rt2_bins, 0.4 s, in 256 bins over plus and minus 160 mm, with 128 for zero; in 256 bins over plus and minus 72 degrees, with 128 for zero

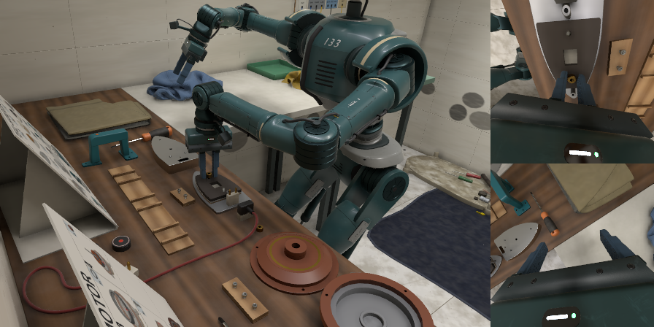R 449 -313 181, 48 -4 -87, -9 -100 0, 100. L 463 97 40, -1 0 -100, 100 -5 -1, 20. Base. Camera 706 964 558, -32 -82 -48, -94 35 4

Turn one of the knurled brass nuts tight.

0 128 128 128 128 128 128 22 128 128 128 128 128 82 234 128 128 128
